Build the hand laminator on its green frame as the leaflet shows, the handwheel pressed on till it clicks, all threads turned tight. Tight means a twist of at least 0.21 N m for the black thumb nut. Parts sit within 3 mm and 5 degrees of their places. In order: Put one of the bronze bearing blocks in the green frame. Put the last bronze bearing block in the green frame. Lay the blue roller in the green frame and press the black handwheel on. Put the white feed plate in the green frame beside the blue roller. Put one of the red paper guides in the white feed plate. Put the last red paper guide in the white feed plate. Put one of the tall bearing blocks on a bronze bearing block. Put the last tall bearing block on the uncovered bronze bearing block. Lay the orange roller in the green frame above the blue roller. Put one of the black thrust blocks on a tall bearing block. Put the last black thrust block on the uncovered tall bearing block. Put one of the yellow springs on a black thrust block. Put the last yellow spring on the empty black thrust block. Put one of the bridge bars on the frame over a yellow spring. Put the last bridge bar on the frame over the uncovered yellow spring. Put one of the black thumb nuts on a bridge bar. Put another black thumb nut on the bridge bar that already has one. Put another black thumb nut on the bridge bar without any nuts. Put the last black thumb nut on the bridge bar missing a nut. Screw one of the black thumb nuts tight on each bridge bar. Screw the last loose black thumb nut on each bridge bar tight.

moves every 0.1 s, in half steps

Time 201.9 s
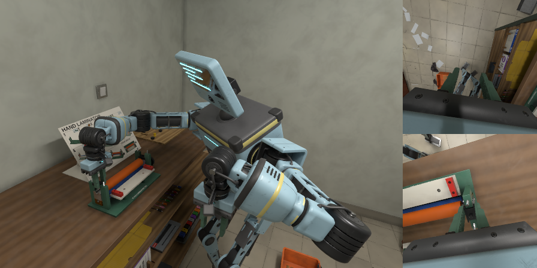C524 R405646441500600500461500408023e430601513 L515625370500600500413500549048e584597346

R502530501
R500530500
R500522500
R500514500
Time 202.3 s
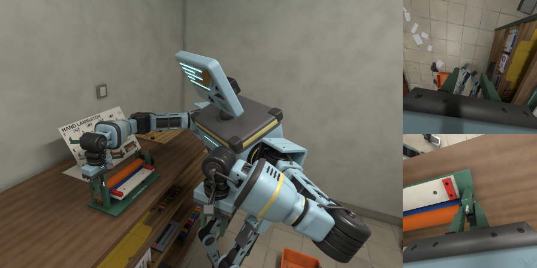C524 R405651441500600500461500408023e430604513 L515625370500600500413500549048e584597346

R500508500
hold
hold
R500500500500500500510
